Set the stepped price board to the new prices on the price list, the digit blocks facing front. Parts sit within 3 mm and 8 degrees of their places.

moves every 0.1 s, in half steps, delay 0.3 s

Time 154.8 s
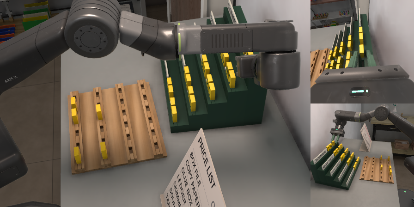C545 R547676460494557582600500508026e460617424

R487456502
R469462504
R447470505497500501500
R424482506494500500500
R407496506488498498500
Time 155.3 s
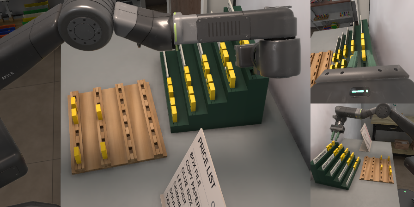C545 R545667461494557582600500508026e458612425

R394510508482498498500
R385520507475496498500
R377526507471496499500
R373532505467496497500
R373536505465494497500
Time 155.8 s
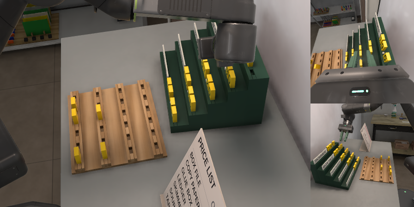C545 R522667462494566575600499508026e443589428

R375540506465494498500
R378542505463496498500
R379542503463496496500
R377544502466496495500
R379546503465496497500
